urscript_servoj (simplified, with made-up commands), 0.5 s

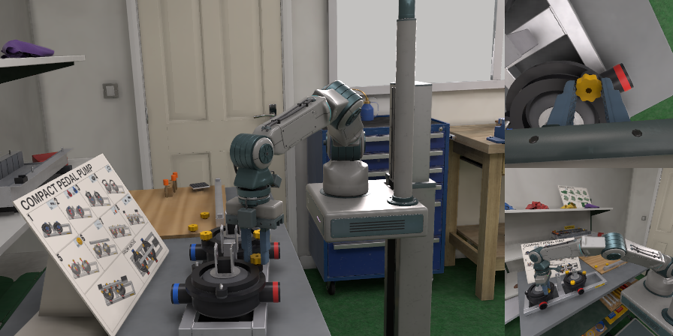R joints -78 61 -42 54 37 76 164, 386 597 974, 0 0 -100, -87 49 0, 28. Torso joints 545. Base. Camera 434 1627 1399, -4 -97 -22, -100 6 -4
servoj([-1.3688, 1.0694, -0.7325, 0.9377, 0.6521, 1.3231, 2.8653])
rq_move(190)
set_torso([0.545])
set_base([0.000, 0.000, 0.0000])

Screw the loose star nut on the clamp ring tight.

servoj([-1.3792, 1.0767, -0.7563, 0.9331, 0.6652, 1.3351, 2.8910])
rq_move(155)
set_base([0.000, 0.000, 0.0003])
